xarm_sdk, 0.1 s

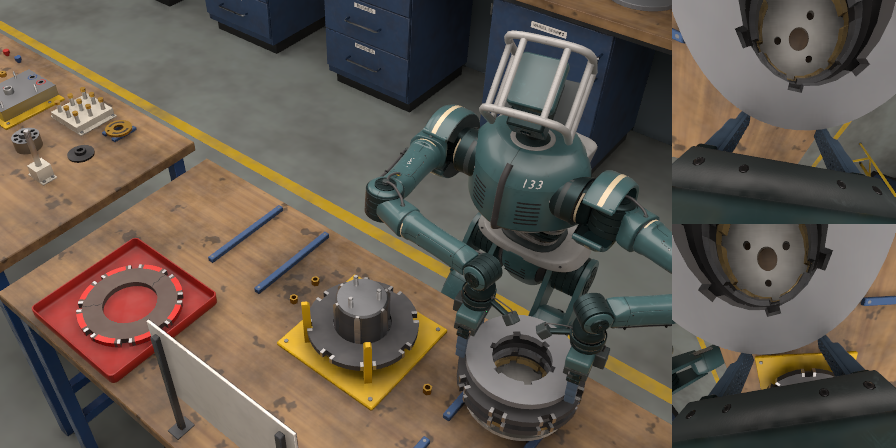R 412 111 161, 0 -4 -100, 98 17 -1, 89. L 368 346 161, -2 3 -100, -98 -18 1, 89. Base. Camera 1388 624 1490, -54 -50 -68, -66 75 -3
right.set_servo_cartesian([411.9, 111.4, 160.7, -179.7, 2.2, 100.0])
right.set_gripper_position(691)
left.set_servo_cartesian([368.3, 346.3, 161.5, 179.4, 2.0, -79.4])
left.set_gripper_position(691)
base.move(0.0, 0.0, 0.0)

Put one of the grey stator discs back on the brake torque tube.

right.set_servo_cartesian([411.5, 100.1, 204.7, -179.7, 0.1, 99.4])
right.set_gripper_position(688)
left.set_servo_cartesian([376.1, 314.2, 204.2, 179.7, 0.4, -80.2])
left.set_gripper_position(688)
